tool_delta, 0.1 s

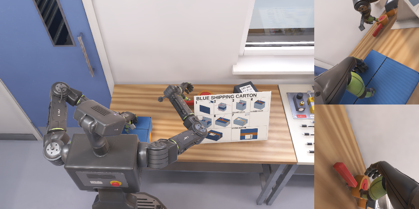R 99 1406 1162, 62 79 -1, 0 1 100, 46, tips 16 17 124, 21 77 125, 4 80 125, -13 80 121, -28 82 109. L -244 1390 937, 0 100 1, -46 1 -89, 59, tips 14 -9 124, 21 -83 125, 4 -82 125, -13 -85 122, -28 -87 109. Base. Camera 2331, -5 79 62, 100 7 0

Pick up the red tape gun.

R500500500500500500499t499497500i500502500m500499500r500500500l500500500 L500501504500500500501t501498501i500499500m500498501r500500500l500501500 B500500500
